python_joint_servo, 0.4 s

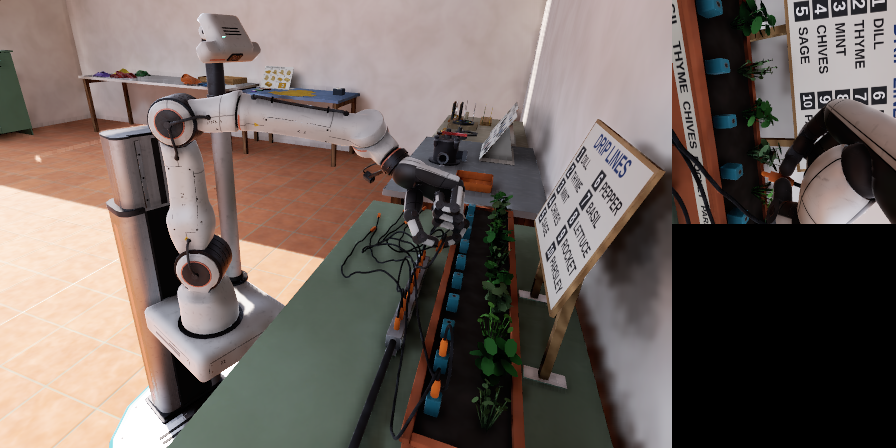R joints -41 -9 107 -56 48 -12, 569 258 1033, 52 -43 -74, 66 75 3, 0, tips 25 53 154, 26 79 157, 9 64 89, -15 61 80, -31 59 72. Torso joints 306. Base. Camera 882 -432 1420, -60 68 -43, 74 67 3
arm.servo_j([-0.711, -0.160, 1.859, -0.974, 0.835, -0.204])
arm.gripper.move(0.000)
arm.move_thumb(0.025, 0.053, 0.154)
arm.move_index(0.026, 0.079, 0.157)
arm.move_middle(0.009, 0.064, 0.089)
arm.move_ring(-0.015, 0.061, 0.080)
arm.move_little(-0.031, 0.059, 0.072)
torso.move(0.306)
base.move(0.000, 0.000, 0.000)

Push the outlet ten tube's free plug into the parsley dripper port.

arm.servo_j([-0.558, -0.175, 1.996, -1.302, 0.561, 0.006])
arm.move_thumb(0.026, 0.064, 0.149)
arm.move_index(0.028, 0.069, 0.152)
arm.move_ring(-0.014, 0.061, 0.079)
arm.move_little(-0.030, 0.059, 0.073)
